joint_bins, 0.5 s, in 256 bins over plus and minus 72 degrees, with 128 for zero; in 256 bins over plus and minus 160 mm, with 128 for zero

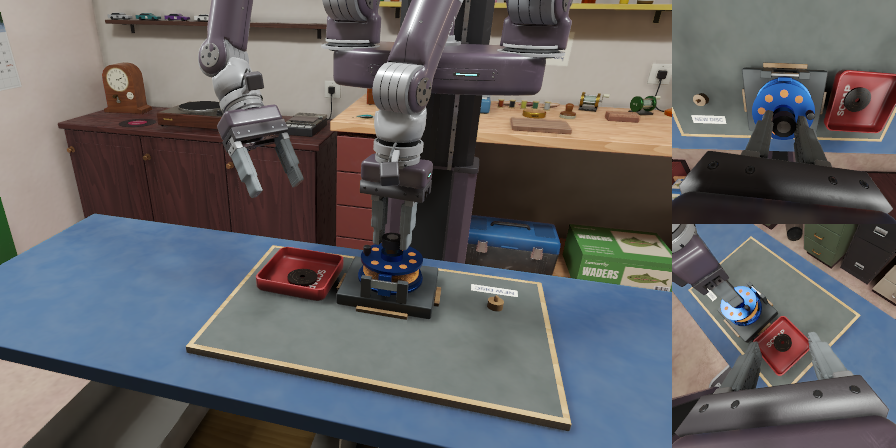R joints 19 38 34 90 83 38 30, 501 -196 179, 36 52 -77, 81 -58 -1, 66. L joints -24 57 23 66 0 35 -164, 501 -4 111, 0 0 -100, -14 -99 0, 32. Torso joints 893. Base. Camera 1166 93 441, -87 -25 -42, -28 96 1

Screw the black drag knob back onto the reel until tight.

128 128 128 128 128 128 128 179 128 127 129 129 130 127 174 128 128 128 128 128
